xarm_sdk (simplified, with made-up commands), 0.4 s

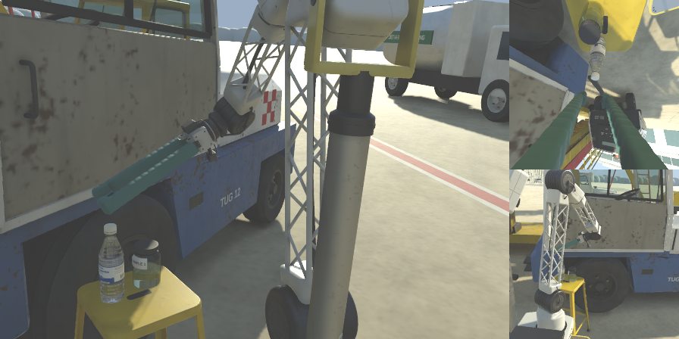R 616 90 136, 35 79 -50, -91 40 1, 54. Camera -280 717 543, 55 -78 -28, -80 -59 6
arm.set_servo_cartesian([616.5, 89.9, 135.9, 179.1, 59.8, -114.7])
arm.set_gripper_position(239)

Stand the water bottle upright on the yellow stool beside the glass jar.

arm.set_servo_cartesian([604.0, 86.5, 186.9, 179.2, 60.3, -114.6])
